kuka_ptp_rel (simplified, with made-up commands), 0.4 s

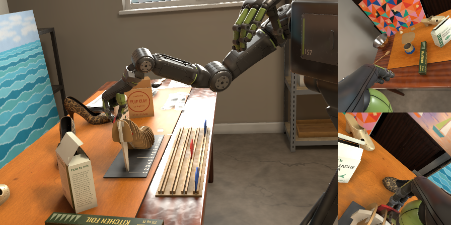R joints 54 12 -12 63 -5 -82 34, 681 -314 207, 3 -5 -100, 85 -53 5, 0, tips 15 39 124, 24 53 125, 6 54 125, -10 43 56, -22 42 51. L joints 115 50 -76 114 85 -98 63, 444 185 484, 0 0 -100, -100 0 0, 96, tips 15 12 123, 21 -106 124, 4 -106 125, -13 -107 122, -28 -104 102. Torso joints 456. Base. Camera 967 943 625, -34 -89 -31, -92 38 -8

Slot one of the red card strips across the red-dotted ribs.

R: PTP_REL {A1 -0.05, A2 0.02, A3 0.00, A4 0.12, A5 0.01, A6 -0.06, A7 0.00}
R: GRIP(8.9)
R: SET_thumb({thumb_x -1.0, thumb_y -9.0, thumb_z 1.6})
R: SET_index({index_x 0.6, index_y 7.2, index_z 1.2})
R: SET_middle({middle_x 0.2, middle_y 6.7, middle_z 1.2})
L: PTP_REL {A1 0.02, A2 0.03, A3 0.02, A4 0.06, A5 0.03, A6 -0.02, A7 0.04}
